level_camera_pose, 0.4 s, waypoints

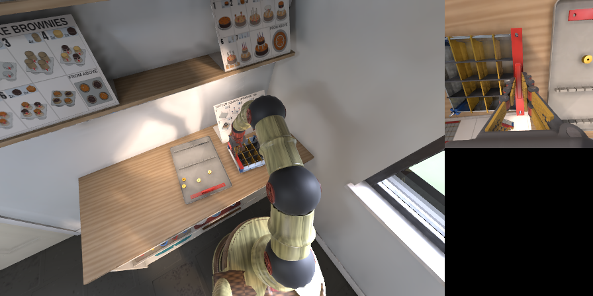R 93 957 610, 0 100 1, -93 0 -36, 13. Base. Camera 1866, 0 83 56, 100 0 0
R523739403500600501407500464013 B500500500

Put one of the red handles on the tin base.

R523740403500600501407500464007
